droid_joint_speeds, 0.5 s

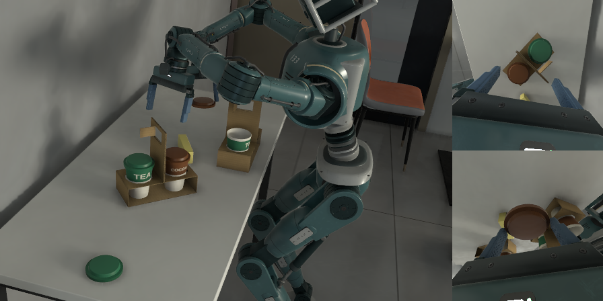R joints 106 39 -114 99 -56 68 105, 424 -110 144, -23 33 -91, -84 -55 2, 89. L joints 122 52 -109 107 99 -97 -58, 447 280 261, 9 20 -97, 94 -33 2, 107. Torso joints 334. Base. Camera 75 1613 900, 13 -87 -48, -98 -19 9

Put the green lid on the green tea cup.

[0.10, 0.13, 0.01, 0.30, 0.02, -0.04, 0.16, 0.20, 0.00, 0.53, -0.12, -0.27, -0.35, 0.20, 0.59, 0.02, -0.001, 0.000, 0.000, 0.000]
